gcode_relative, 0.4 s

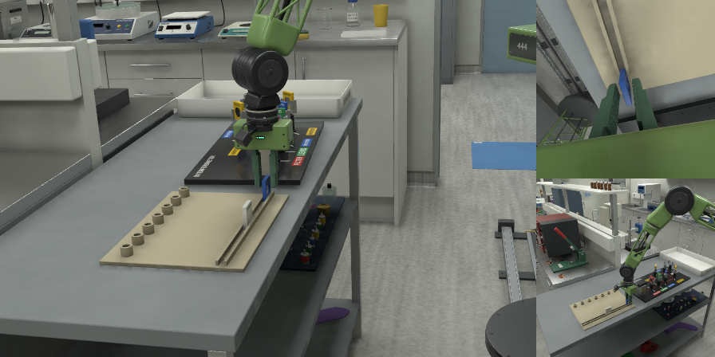R 925 86 33, 0 0 -100, 82 -57 0, 22. Base. Camera 1421 1474 546, -32 -89 -32, -93 36 -6

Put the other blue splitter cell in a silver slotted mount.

G91 G1 X-0.1 Y0.1 Z0.1 A0.3 B-0.1 C-0.3 S1.1
